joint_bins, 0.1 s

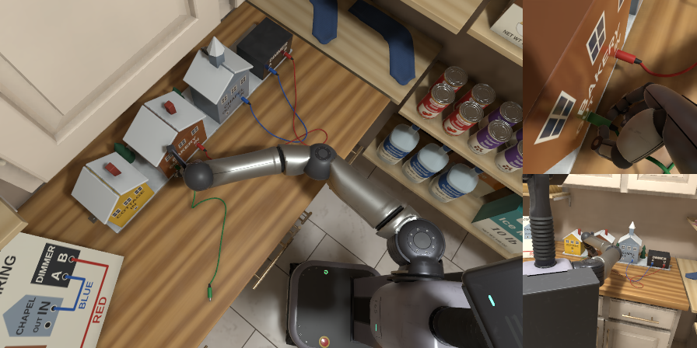R joints 82 47 100 66 58 83 -12, 650 -341 34, 72 5 -69, -51 -63 -58, 3, tips 15 28 91, 15 48 92, 6 38 52, -9 36 47. Torso joints 771. Base. Camera 434 -29 989, -2 -32 -95, -100 -8 5

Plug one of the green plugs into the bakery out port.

128 128 128 128 128 128 128 24 128 127 128 128 129 128 128 128 128 128 128 128 128 128 128 128
